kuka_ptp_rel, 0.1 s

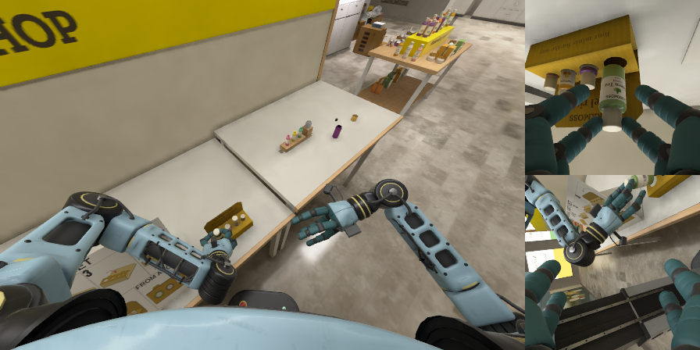R joints 0 44 -15 120 -73 86 -75, 294 -93 1086, -33 85 -41, 15 -38 -91, 99, tips 19 -58 131, 19 58 131, -19 58 131, -19 -58 131. L joints 55 37 -123 128 0 -105 44, 315 173 923, 65 29 -70, -40 92 1, 43, tips 18 29 131, 19 -30 131, -19 -17 130, -19 16 131. Torso joints 849. Base. Camera 127 5 1542, 61 4 -79, 7 -100 0

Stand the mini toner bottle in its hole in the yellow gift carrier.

R: GRIP(99.8)
L: GRIP(42.5)
